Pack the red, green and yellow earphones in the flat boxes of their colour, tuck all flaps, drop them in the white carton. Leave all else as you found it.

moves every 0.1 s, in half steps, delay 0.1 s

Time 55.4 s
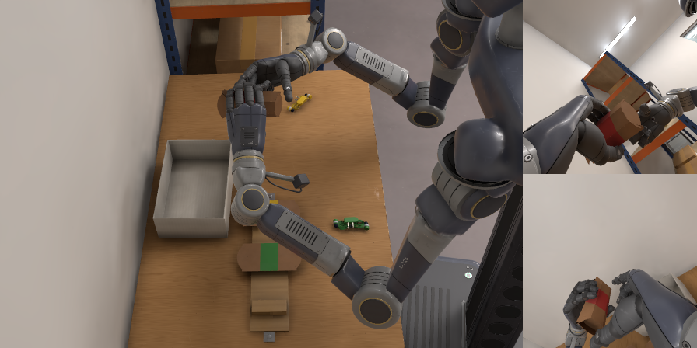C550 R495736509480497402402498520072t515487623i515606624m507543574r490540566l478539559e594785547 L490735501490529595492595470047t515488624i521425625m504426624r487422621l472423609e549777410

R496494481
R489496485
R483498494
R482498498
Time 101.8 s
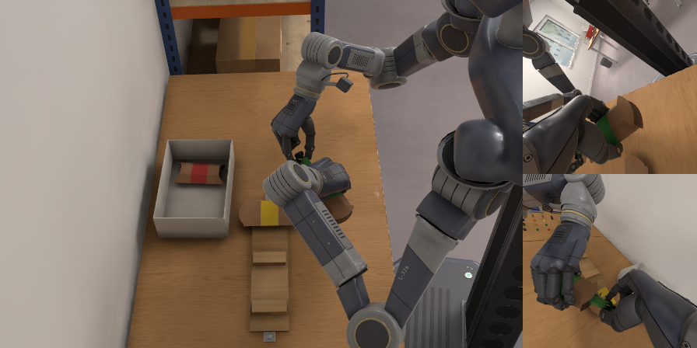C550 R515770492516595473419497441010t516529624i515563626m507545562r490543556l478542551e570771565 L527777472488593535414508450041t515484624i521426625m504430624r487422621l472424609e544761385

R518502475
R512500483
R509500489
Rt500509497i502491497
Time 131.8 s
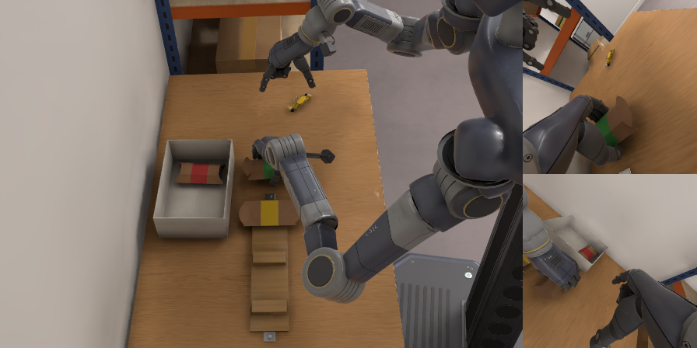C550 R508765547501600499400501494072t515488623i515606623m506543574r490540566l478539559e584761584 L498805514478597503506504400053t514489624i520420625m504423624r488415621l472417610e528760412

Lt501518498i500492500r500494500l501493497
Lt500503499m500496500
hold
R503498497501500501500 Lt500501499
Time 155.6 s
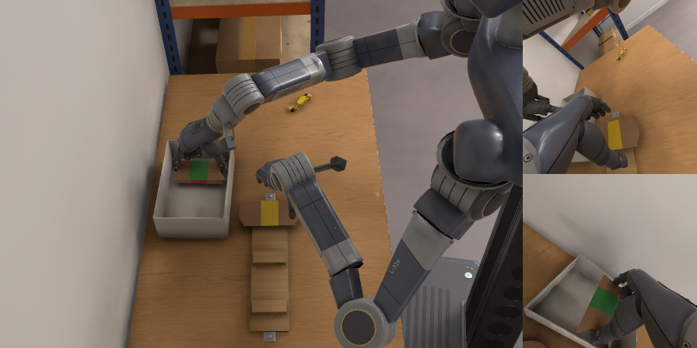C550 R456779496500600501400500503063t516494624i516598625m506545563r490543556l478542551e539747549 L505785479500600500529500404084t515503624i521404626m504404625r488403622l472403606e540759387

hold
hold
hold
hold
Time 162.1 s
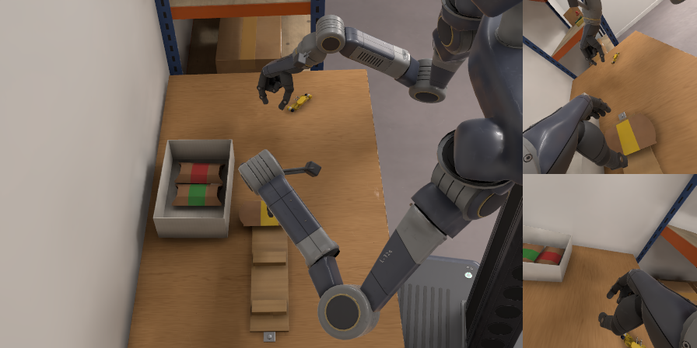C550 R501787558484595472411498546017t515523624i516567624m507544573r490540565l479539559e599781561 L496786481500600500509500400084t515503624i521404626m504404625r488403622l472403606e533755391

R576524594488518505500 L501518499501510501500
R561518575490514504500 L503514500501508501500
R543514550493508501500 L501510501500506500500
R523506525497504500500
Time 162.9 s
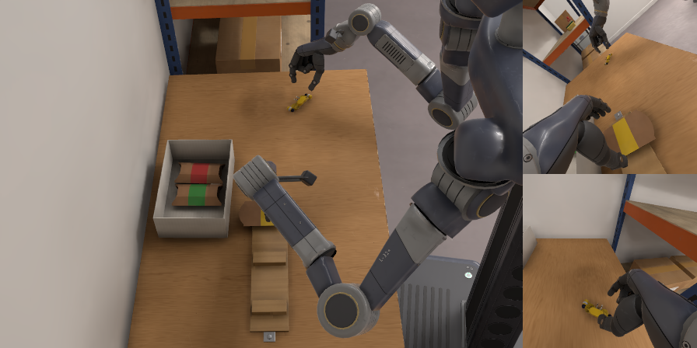C550 R519793581475591465419500558023t515520624i515574625m507544574r490540566l479539560e609785547 L496790482500600500501500400084t515503624i521404626m504404625r488403622l472403606e533756392

L501500499
R501512499 L503512497
R501534499 L503534497500502500500
R500544497 L503544497
R503542497 L501540499
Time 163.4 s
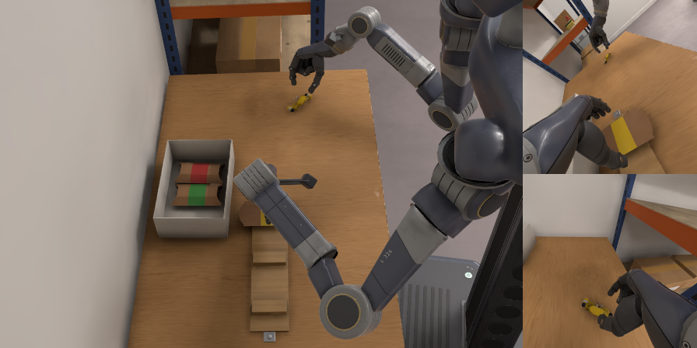C550 R519796580475591465419500558023t515520624i515574625m507544574r490540566l479539560e609786544 L496794482500600500500500400084t515503624i521404626m504404625r488403622l472403606e534758392

R501534499 L501532499
R501530499 L501528499
R503520500 L501520499
R503508500
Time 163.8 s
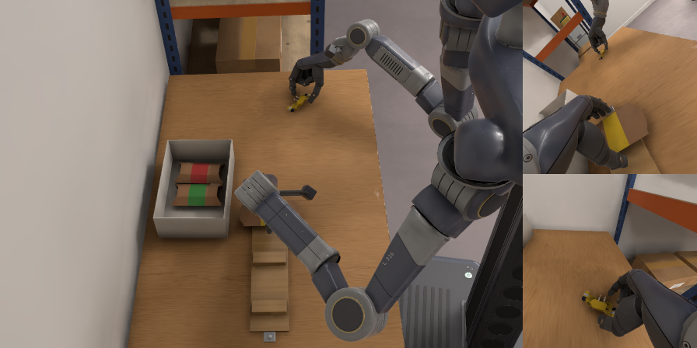C550 R518804580475591465418500558023t515520624i515574625m507544574r490540566l479539560e608787537 L496802481500600500500500400084t515503624i521404626m504404625r488403622l472403606e537761393

Rt499500500
hold
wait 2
Rt499504500i500496500 Lt500496500i500503500m500504500r500504500
Rt499512500i500489500 Lt500488500i500511500m500512500r500512500l500507503
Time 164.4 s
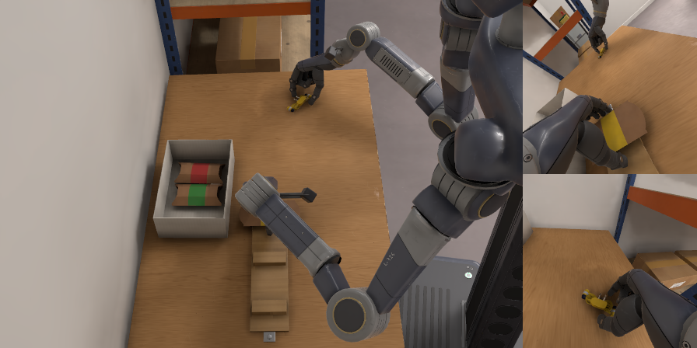C550 R519805580475591465419500558024t516520624i515574625m507544574r490540566l479539560e608787537 L496803481500600500500500400084t515503624i521404626m504404625r488403622l472403606e537761393

Ri500488500 Li500511500m500512500r500512500
Lt500489500i500510500m500512500r500512500l500508502
Rt499507498i501493498m500500499r500500499l500500499 Lt499500500i500499500m500501500r499500500l500508501
Rt500513496i502487496m500500497r500500497l500500497 Lt500493500i500502500m500499499r499500500
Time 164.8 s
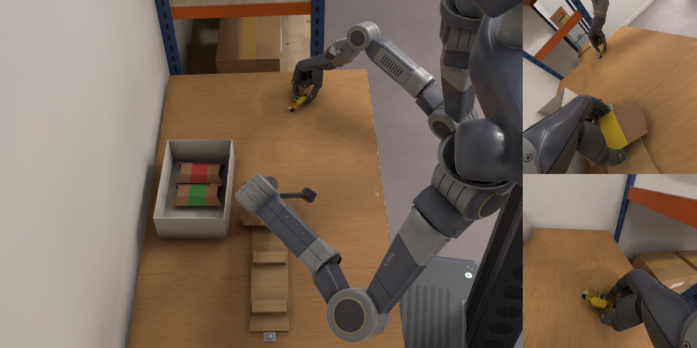C550 R519805580475591465419500558011t516528625i515564626m507544574r490540566l479539560e608787537 L496803481500600500500500400062t515493625i521414626m504418626r488417622l472412609e537761393

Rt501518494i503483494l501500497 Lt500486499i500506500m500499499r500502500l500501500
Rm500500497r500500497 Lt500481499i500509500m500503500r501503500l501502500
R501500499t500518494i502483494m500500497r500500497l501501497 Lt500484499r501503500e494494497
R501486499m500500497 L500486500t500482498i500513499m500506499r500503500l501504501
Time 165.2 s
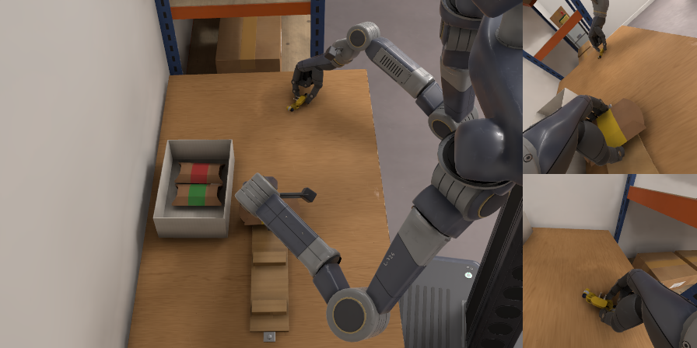C550 R519805580475591465419500558009t517530624i516563625m507544571r490540563l479539557e608787537 L496803481500600500500500400053t515485624i521417626m504418625r488418622l472415609e537761393

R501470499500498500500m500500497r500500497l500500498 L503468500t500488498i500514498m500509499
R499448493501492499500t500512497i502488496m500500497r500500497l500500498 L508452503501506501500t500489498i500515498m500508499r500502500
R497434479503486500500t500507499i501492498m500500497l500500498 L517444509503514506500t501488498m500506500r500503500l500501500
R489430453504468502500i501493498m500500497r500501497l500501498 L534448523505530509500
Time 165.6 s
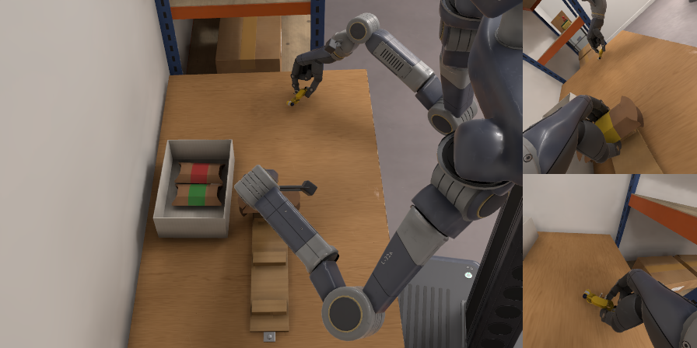C550 R518797579477591465416500555008t516530624i515563625m507544567r490540559l479540553e609787542 L497795482499600501497501400040t515479623i521422625m504427624r488420622l473416610e535759392

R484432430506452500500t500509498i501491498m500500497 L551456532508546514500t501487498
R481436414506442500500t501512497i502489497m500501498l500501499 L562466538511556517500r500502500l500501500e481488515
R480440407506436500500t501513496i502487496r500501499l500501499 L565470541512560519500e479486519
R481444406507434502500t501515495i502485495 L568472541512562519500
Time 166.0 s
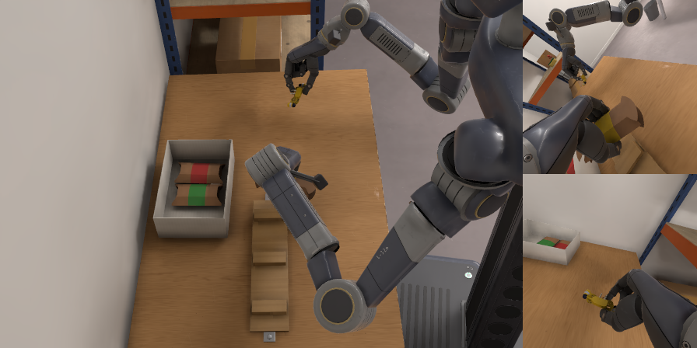C550 R515783563490593463402498521008t516530624i515563625m507545563r490541557l478541552e607783557 L508786490489599509462504408039t515479623i521422625m504428625r488422622l473416609e531756394

R484450406507434502500t502516495i503483494m500500499r499502499 L568472541511562517500
R487454406506436503500t501517495i503482494 L565472541511562517500
R488458410504438504500 L561472539511560517500
R491466429503450503500 L550478530509546516500
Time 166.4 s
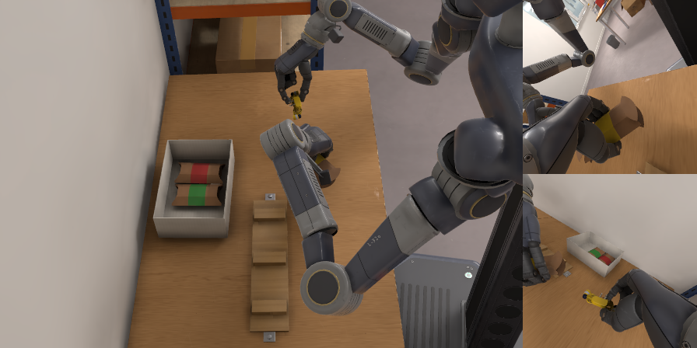C550 R512773543506595468404497472008t516531624i515563625m507545562r490543556l478542551e596774573 L521780499483596524423502436039t515479623i521422625m504428625r488422622l473416609e526754401

R493476452503466503500 L536486521507532510500e481486523
R498488474501482501500 L519492509504516504500e488488511
Rt501511497i502488496 Le497496506
Rt501506499i501493498 L501498499500500500500
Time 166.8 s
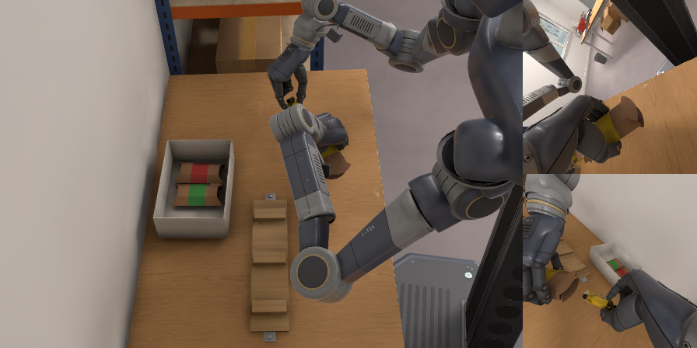C550 R511768534512595472413497451008t516531624i515563625m507545562r490543556l478542551e586768578 L528777504482593531412499453039t515479623i521422625m504428625r488422622l473416609e522751407

R501500499499502501500 L501500499
Rt501507498
hold
R503498497497498503500 L501498499496500498500
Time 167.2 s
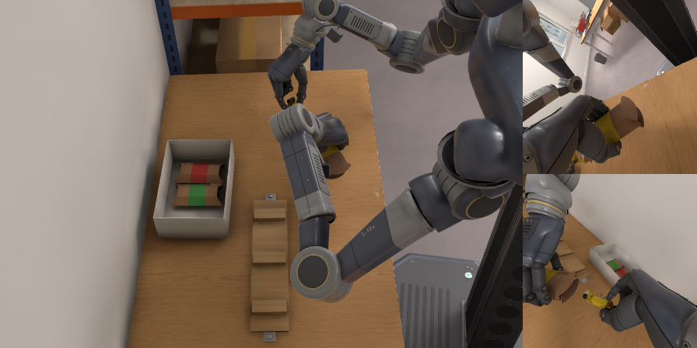C550 R511769534511595472413496452009t516530624i515563625m507545562r490543556l478542551e586768578 L528777504482593531412499453039t515479623i521422625m504428625r488422622l473416609e522751407

R504498496495496507500 L501498499492500494500
R506498495493496510500 L501498499486500491500
R509498492488494514500 L500500500482500489500
R510498490488492517500 L500500500482500489500
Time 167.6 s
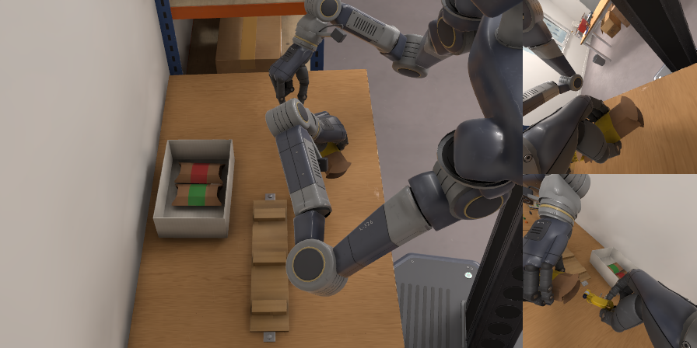C550 R511768533507594467414489450009t516530624i515563625m507545562r490543556l478542551e588770576 L528777503487596524412500453039t515479623i521422625m504428625r488422622l473416609e520749409

R510500488488492517500 L501498499485500492500
R516502477491494511500 L501498499490500495500
R523504463495498507500 L501498499
R527508453
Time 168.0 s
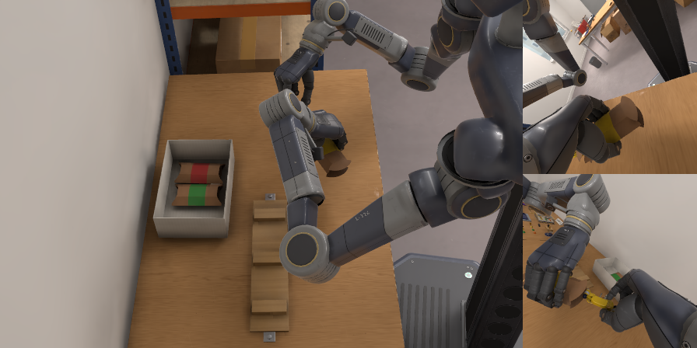C550 R514769529500592460419477447009t516530624i515563625m507545562r490543556l478542551e594776570 L528777503492599514412500453039t515479623i521422625m504428625r488422622l473416609e517746414

R529510452
R526506460
R521504467 L501500499
R515502478e507504493
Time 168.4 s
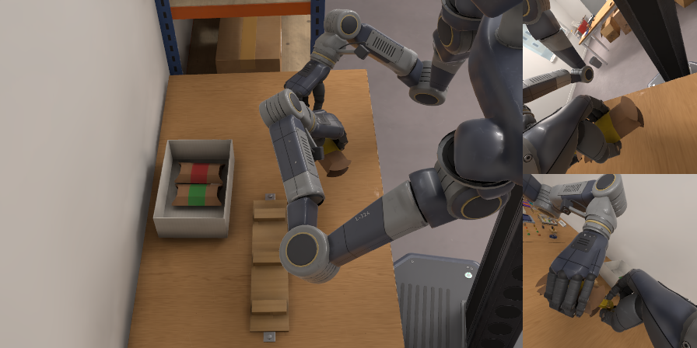C550 R519771520499592460419476447009t516530624i515563625m507545562r490543556l478542551e597780562 L528777503492599514412500453039t515479623i521422625m504428625r488422622l473416609e517746414

R509500486e503500503 Lt501487498m500502499r500503499l499501500
Re500498503
Rt500509498i501490497
Rt500510497i502488496 Ll500502500
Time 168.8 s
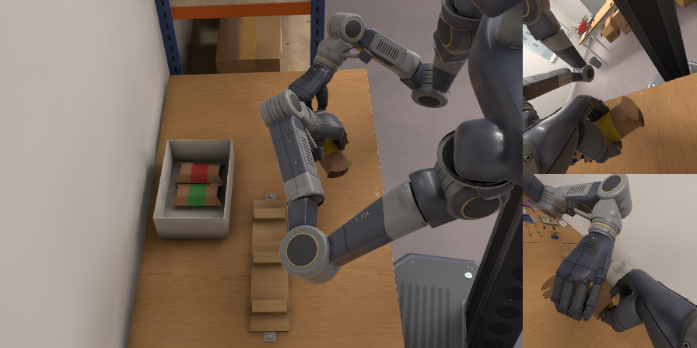C550 R520771518499592460419476447009t516530624i515563625m507545562r490543556l478542551e599781560 L528777503492599514412500453039t516479624i521422625m504429624r487423621l472416609e517746414

Rt500512497i502486496
Rt501510498i502489497
Rt500503499i500497499
Rt500499500i500501500
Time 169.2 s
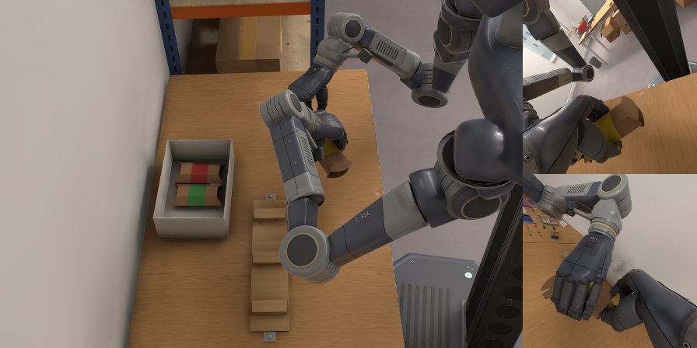C550 R520771518499592460419476447008t516530624i515563625m507545562r490543556l478542551e599781560 L528778503492599514412500453039t516479624i521422625m504429624r487423621l472417609e518746414

Rt500498500i500502500 Lt499487498l500503500
Rt500496500i500503500
Rt500495500i500504500
Rt500493500i500507500m500499505r500498504l500498504
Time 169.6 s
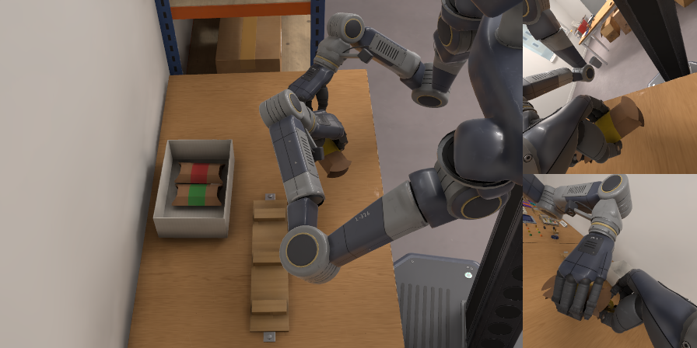C550 R521771518499592460419476447014t516527624i515567625m507545562r490543556l478542551e599781560 L528777503492599514412500453039t516479624i521422625m504429624r487423621l472418609e518746414

Ri501507500m500499506r500499504l500499503
Rm499500507r500498506l501498506
Rt500498500i500501500m499500506r500500504l501499504 Lt499487498l501503500
R501498501i500499500m500500505r500500503l501499504
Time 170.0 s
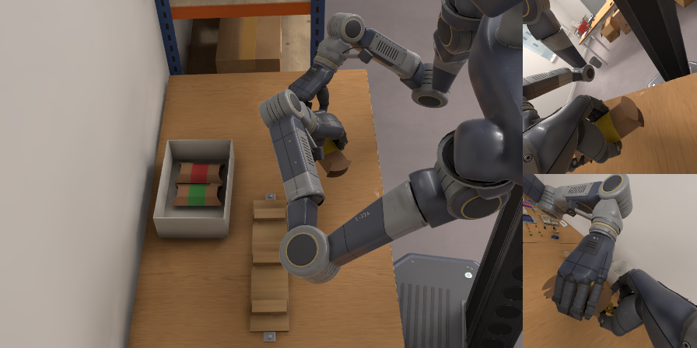C550 R521771518499592460419476447022t515522624i516574625m506544570r490541562l478539556e599781560 L528777503492599514412500453039t516480624i521423625m504429624r487423621l472417609e517746414

R492494515r500500502
R483490532i500499500m500500502r500500502l500500502
R479492536497498494500
R480496532493498487500r500499501
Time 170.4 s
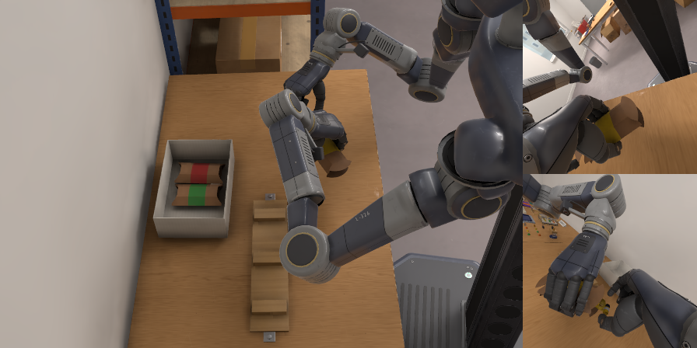C550 R518770522499592460419476447022t515521624i516573625m506544574r490541565l478539559e597780564 L528777503492599514412500453039t516480624i521423625m504429624r487423621l473418609e517746414

R484502521483498472500r500499501
R485508511476498462500
R491506505484498474500
R499502501495500491500
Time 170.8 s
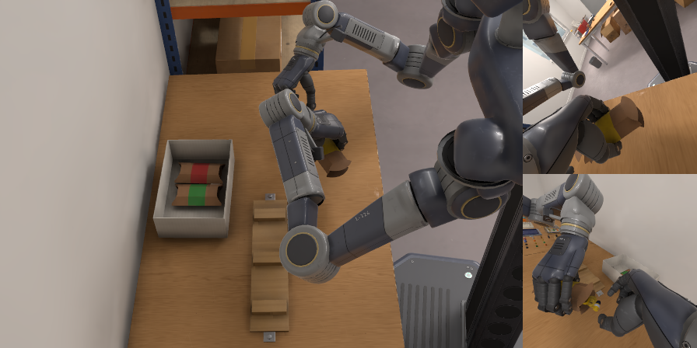C550 R515770526519584449416487448022t515521624i516573625m506544574r490540566l478539560e591775571 L528777503492599514412500453039t516480624i521423625m504429624r487423621l473418609e517746414

hold
hold
hold
hold
R500500497
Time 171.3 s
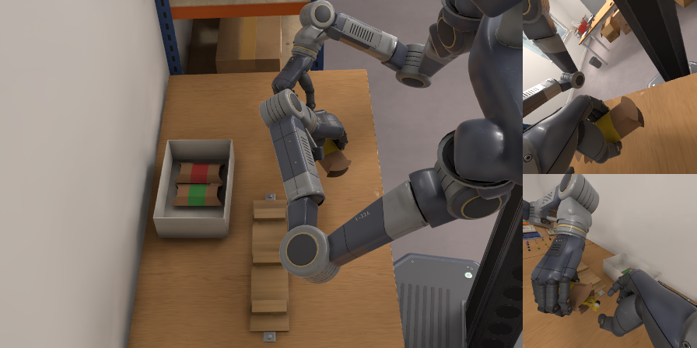C550 R515770526520583448416488448022t515521624i516573625m506544574r490540566l478539560e590774571 L528777503492599514412500453039t516480624i521423625m504429624r487423621l473418609e517746414

hold
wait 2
R501500499497500497500t500508500i500492500
R501502499494498497500t500511500i500488500
R501502499490498495500t500511500
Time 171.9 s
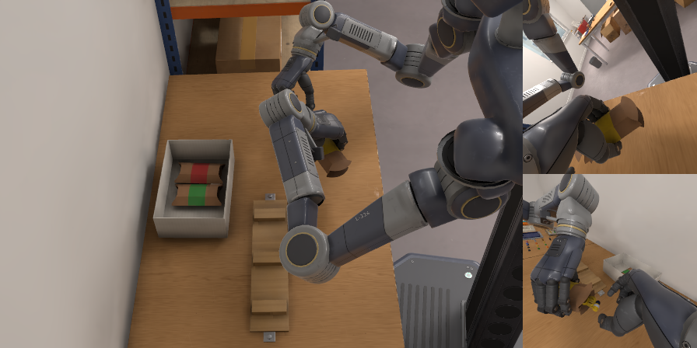C550 R515771526521583448416488448020t515522624i515571626m506544574r490540566l478539560e590774571 L528777503492599514412500453039t516480624i521423625m504429624r487423621l473418609e517746414

R501502499488498492500t500504499i500495499l501500499
R500504500485498489500t499500500i500498500l501500500
R500504500485498489500t500501499i500496499
R500504497485498489500t501508498i502490497m500500498r500500498l500500498
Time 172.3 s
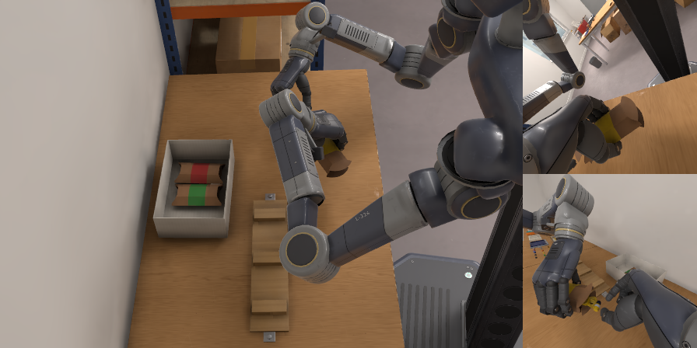C550 R515771526526576441416488448006t515531624i516561625m506544574r490540566l479539559e589775570 L528777503492599514412500453039t516480624i521423625m504429624r487423621l473418609e517746414

R503504494486498491500t500500501i500499500m500499500r500500501l500501500
R509506486489500494500t500504499i500496499m500500499r500500499l500500499 L501498499499500499500
R515506475492500497500t499498501i498506502m500500501r500500501l500500501 L501498499494500497500
R520506468493500495500i499505501 L501498499493500495500
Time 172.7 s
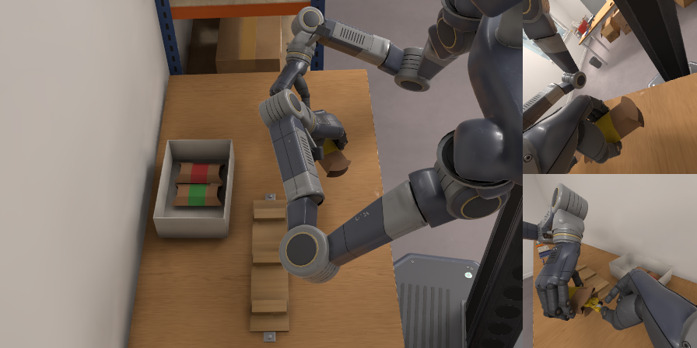C550 R515772525532568434415488448000t515534624i516556624m506543573r490540565l479539559e589776568 L528777503493599514412500453039t516480624i521423625m504429624r487423621l473418609e517746414

R521506467493500495500 L501500499493500495500
R518506470493500495500 L501500499492500497500
R517506474493500495500 L501498499490500495500
R514504479494500497500 L501498499493500495500
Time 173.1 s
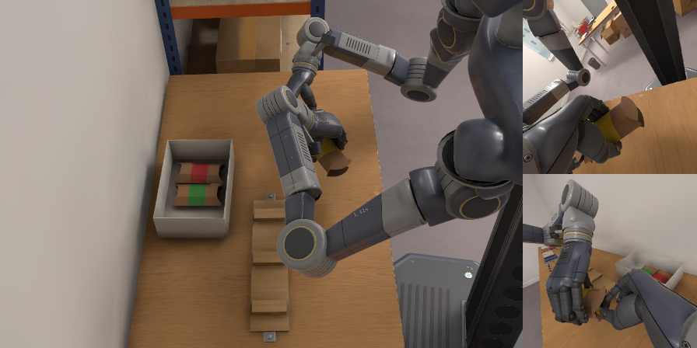C550 R519774518534563430415488449003t515533624i516560625m506544574r490540566l478539559e593779563 L528778503496600508412500453039t516480624i521423625m504429624r487423621l473418609e516744417

R511502485496500498500
R506500492 L501500499499500499500t498487498i499512499m501502499r501501500l500504501
Rt500499501
hold
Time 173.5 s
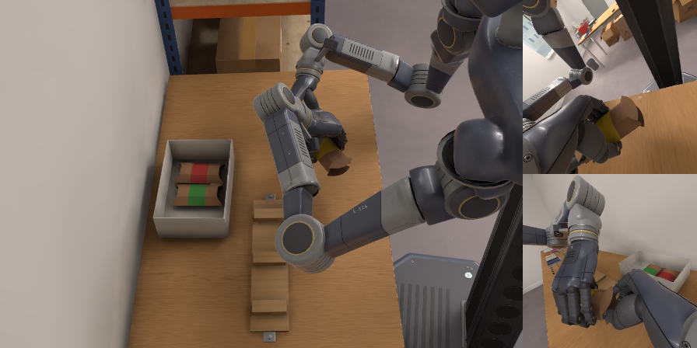C550 R521774515534560428415488449003t515534624i516560625m506544574r490540566l478539559e594781560 L528777503499600504412501453039t516480624i521423625m504429624r488423621l473418609e516743418

Ll500502500
Rt501498501
Ri500501501
R503498497t501493500i500505501
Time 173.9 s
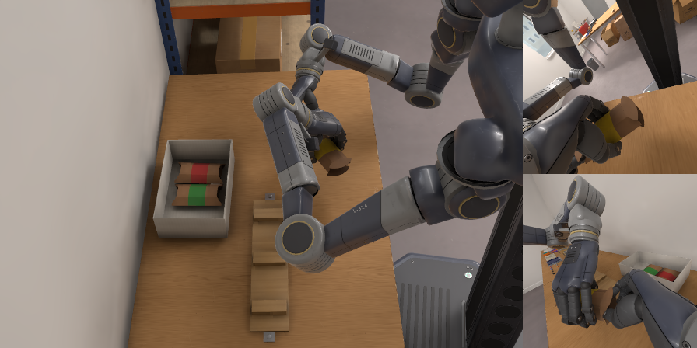C550 R521774515534560428415488449002t515534625i516560625m506544574r490540566l478539559e594781560 L528778503499600504412501453039t516480624i520423625m505429624r488423621l473418609e516743418

R498498504t500482499i499515500
R494496511t500471499i499526499e494490520
R488496522500498500500t500460498i500537498
R483496529t500453495i501546495 L499498499
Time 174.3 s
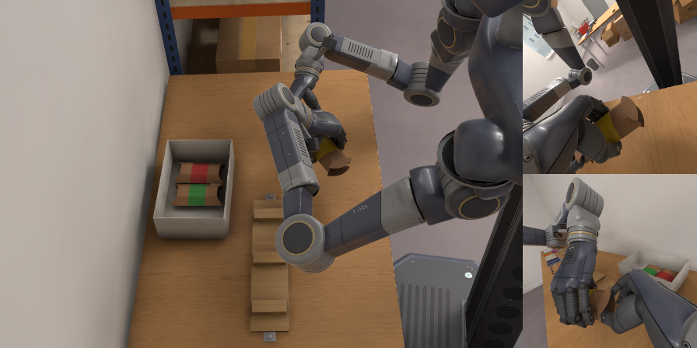C550 R520774516535560428415488449014t516526623i515568625m506544574r490540566l478539559e594780562 L528778503499600504412501453039t516480624i520423625m505429623r488423621l473418609e516743418

R479498536497500500500t501447492i502552491 L495494488504496496500
R480500537494504497500t503483497i501517496 L487488474510492490500
R479510536486510494500t502504502i499495502 L478482458518486484500
R479520536476518492500t497509503i498488505 L470476444524480478500t501486499l501503500e535532426
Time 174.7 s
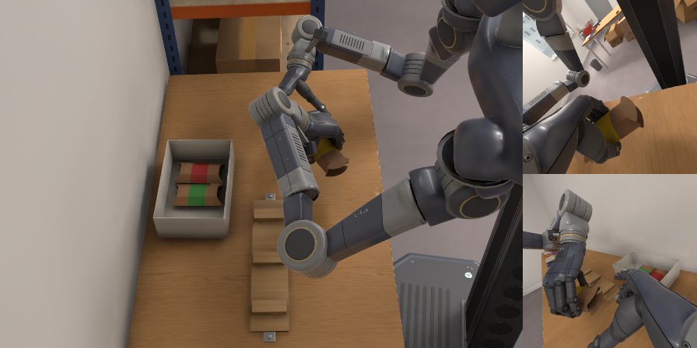C550 R516774524535558426414488450087t518479620i517619618m506544574r490540566l478539559e591777567 L526776501502600508413506450039t514480624i520423625m505429623r488423621l472418609e517745415

R482522530475520491500i499492503 L466474439526478476500
R485516522478518491500t498503501 L466472439526478476500
R484506509479516492500 L465474442526480476500
R483496499480516494500 L465476442526480476500
